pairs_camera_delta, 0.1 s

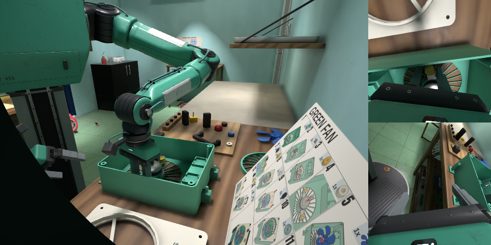R -357 137 637, 53 29 80, 78 -53 -33, 110. L -119 161 574, 1 93 37, -79 -22 57, 33. Base. Camera 1153, -1 -93 -37

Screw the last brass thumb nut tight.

R: position x=+0 y=+0 z=+0 | L: position x=+0 y=+0 z=-1 rotation rx=-0.2 ry=-24.6 rz=-9.8
